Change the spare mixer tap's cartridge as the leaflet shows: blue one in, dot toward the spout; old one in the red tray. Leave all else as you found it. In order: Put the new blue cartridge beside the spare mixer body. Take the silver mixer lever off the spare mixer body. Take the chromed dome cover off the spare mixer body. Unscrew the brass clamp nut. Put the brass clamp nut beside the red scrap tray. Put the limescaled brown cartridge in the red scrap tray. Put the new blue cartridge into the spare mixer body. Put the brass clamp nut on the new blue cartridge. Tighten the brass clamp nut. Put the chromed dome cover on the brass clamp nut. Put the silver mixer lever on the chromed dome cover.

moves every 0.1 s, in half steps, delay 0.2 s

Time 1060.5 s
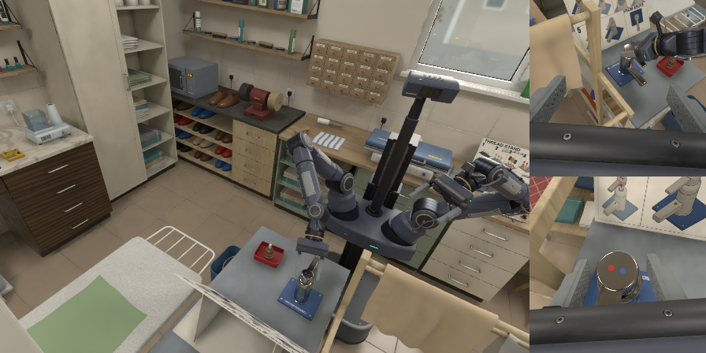C536 R556717402484562423402500521068e549648517 L640645422420553470465500594110e754651455

R501500502
hold
R499496502
R500480506
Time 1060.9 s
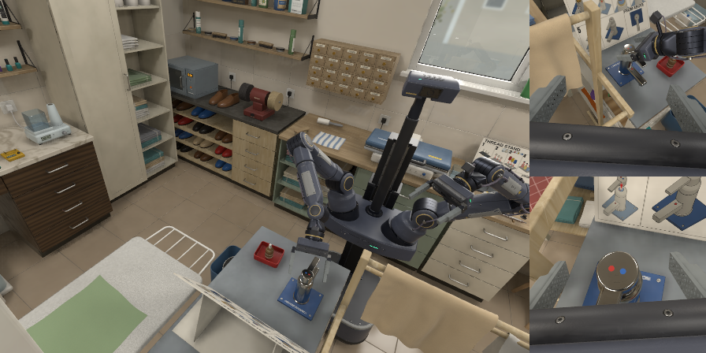C536 R556717402484562423402500521110e549648517 L640646422420553470465500594110e754651455

R502460513
R506442523500496500500
R509430532500492500500
R512420543500486500500e509478567
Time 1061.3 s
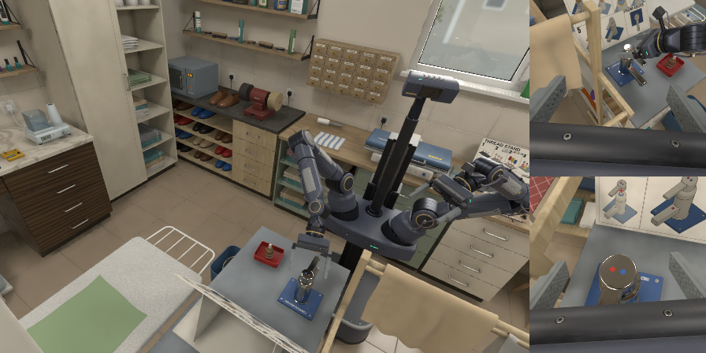C536 R556713403484562423402500521110e551646519 L640646422420553470465500594110e754651455

R515416555500482500500e503486580
R514420558500480500500e499494579
R515426555500480500500e497500572
R512440543500484500500
